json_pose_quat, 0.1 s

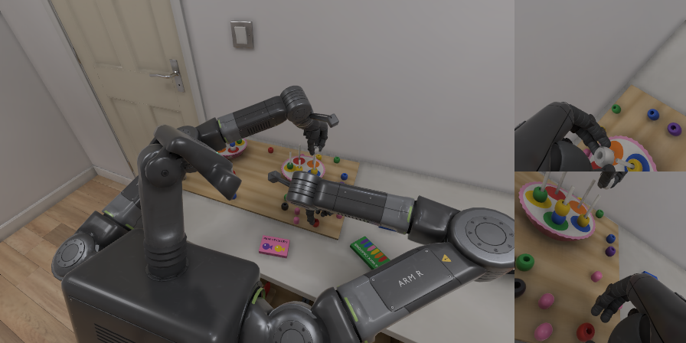R 471 -204 810, 0 0 -100, 93 -36 0, 29, tips 15 25 124, 23 69 126, 6 69 125, -10 40 66, -22 39 60. L 666 -158 909, -1 1 -100, -93 35 1, 17, tips 15 -30 124, 23 -63 125, 6 -63 125, -10 -40 63, -21 -40 56. Base. Camera -40 -248 1403, 71 30 -64, 34 -94 -7
{"right": {"position": [0.471, -0.204, 0.810], "rotation": [0.001, -0.825, -0.566, 0.000], "gripper": 0.029, "thumb": [0.015, 0.025, 0.124], "index": [0.023, 0.069, 0.126], "middle": [0.006, 0.069, 0.125], "ring": [-0.010, 0.040, 0.066], "little": [-0.022, 0.039, 0.060]}, "left": {"position": [0.666, -0.158, 0.909], "rotation": [0.001, 0.568, -0.823, -0.004], "gripper": 0.017, "thumb": [0.015, -0.030, 0.124], "index": [0.023, -0.063, 0.125], "middle": [0.006, -0.063, 0.125], "ring": [-0.010, -0.040, 0.063], "little": [-0.021, -0.040, 0.056]}, "base": [0.000, 0.000, 0.000]}

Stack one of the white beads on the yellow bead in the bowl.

{"right": {"position": [0.471, -0.204, 0.811], "rotation": [0.002, -0.825, -0.566, 0.001], "gripper": 0.030}, "left": {"position": [0.664, -0.162, 0.904], "rotation": [0.000, 0.564, -0.826, -0.002], "gripper": 0.003, "thumb": [0.016, -0.037, 0.123], "index": [0.023, -0.061, 0.125], "middle": [0.006, -0.060, 0.124], "ring": [-0.010, -0.040, 0.061], "little": [-0.021, -0.040, 0.055]}}
